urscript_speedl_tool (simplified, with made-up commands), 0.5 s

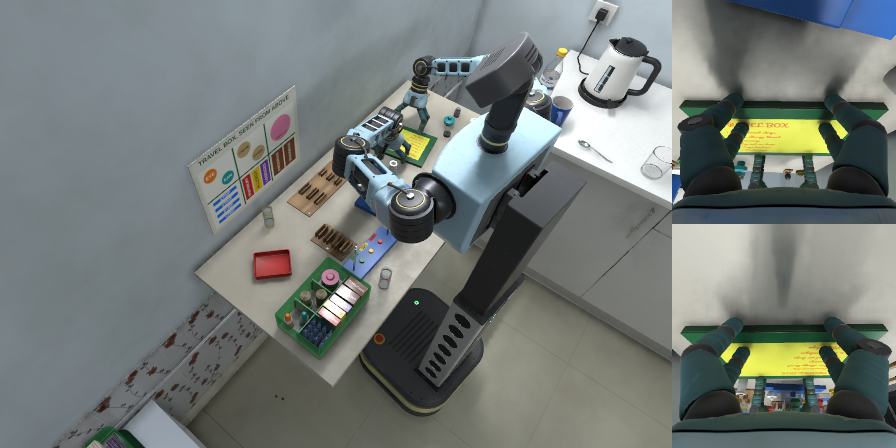R 287 1167 1264, -16 94 -31, 89 -1 -47, 83, tips 19 -50 131, 19 49 131, -19 50 131, -19 -49 131. L 216 1168 1129, 17 94 30, -88 1 47, 83, tips 19 50 131, 19 -50 131, -19 -50 131, -19 50 131. Base. Camera 1190, 1 82 57, 100 -1 0

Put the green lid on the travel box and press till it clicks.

right: speedl(in_tool([-0.005, 0.001, 0.004, 0.00, 0.00, 0.00]), a=5)
right: rq_move(64)
right: set_thumb([0.000, 0.000, 0.000])
right: set_index([0.000, 0.000, 0.000])
right: set_middle([0.000, 0.000, 0.000])
right: set_ring([0.000, 0.000, 0.000])
left: speedl(in_tool([-0.007, 0.000, 0.004, 0.00, 0.00, 0.00]), a=5)
left: rq_move(65)
left: set_thumb([0.000, 0.000, 0.000])
left: set_index([0.000, 0.000, 0.000])
left: set_middle([0.000, 0.000, 0.000])
left: set_ring([0.000, 0.000, 0.000])
set_base([0.000, 0.000, 0.000])
